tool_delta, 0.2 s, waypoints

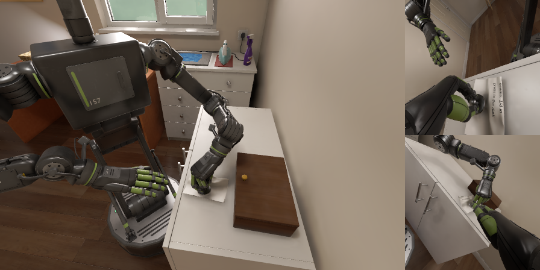R -216 496 314, 11 99 2, 97 -11 21, 29, tips 55 104 74, 26 143 97, 5 153 102, -18 145 98, -40 123 86. L 2 548 370, 10 97 -22, 92 0 40, 5, tips 15 -37 124, 23 -57 125, 6 -58 125, -10 -43 56, -22 -42 51. Camera 581, -1 65 76, 100 1 0

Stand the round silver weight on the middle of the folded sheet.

R500500500500500500499t501500500i500500500m500500500r500500501l500500500 L500500500500500500504t500503500i500497500m500497500r500501500l501500500
